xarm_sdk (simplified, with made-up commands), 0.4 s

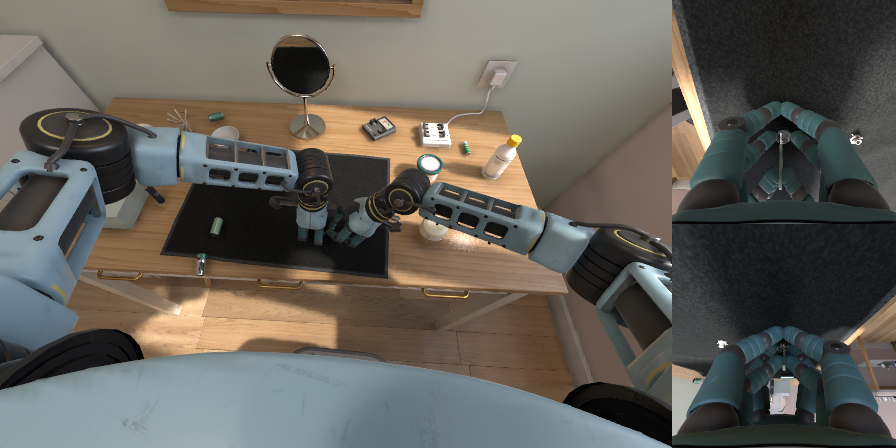R 429 31 35, 1 57 -82, -100 1 0, 0, tips 19 -7 131, 19 6 130, -19 8 131, -19 -8 131. L 432 95 20, 0 7 -100, 100 0 0, 0, tips 19 3 132, 19 -9 132, -19 -17 131, -19 16 131. Base. Head 6 60. Camera 120 6 618, 49 5 -87, 10 -100 0
right.set_servo_cartesian([428.7, 31.0, 35.4, -179.8, 34.6, -90.3])
right.set_gripper_position(0)
right.move_thumb(18.6, -7.3, 130.5)
right.move_index(18.6, 5.8, 130.2)
right.move_middle(-18.6, 7.7, 130.7)
right.move_ring(-18.6, -7.8, 130.8)
left.set_servo_cartesian([431.9, 95.0, 20.2, -179.8, -4.2, 90.1])
left.set_gripper_position(0)
left.move_thumb(18.6, 2.8, 131.6)
left.move_index(18.6, -8.6, 132.4)
left.move_middle(-18.6, -16.8, 130.8)
left.move_ring(-18.6, 15.8, 131.2)
base.move(0.0, 0.0, 0.0)
head.move(5.6, 60.2)

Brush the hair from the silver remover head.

right.set_servo_cartesian([428.7, 31.3, 35.2, -179.8, 34.5, -90.3])
right.move_thumb(18.6, -5.3, 129.8)
right.move_index(18.6, 2.6, 128.8)
right.move_middle(-18.6, 3.1, 129.4)
right.move_ring(-18.6, -3.1, 129.4)
left.set_servo_cartesian([431.9, 95.2, 20.1, -179.8, -4.1, 90.1])
left.move_thumb(18.6, -3.8, 128.5)
left.move_index(18.6, 2.3, 128.1)
left.move_middle(-18.6, -10.0, 128.8)
left.move_ring(-18.6, 9.0, 129.2)
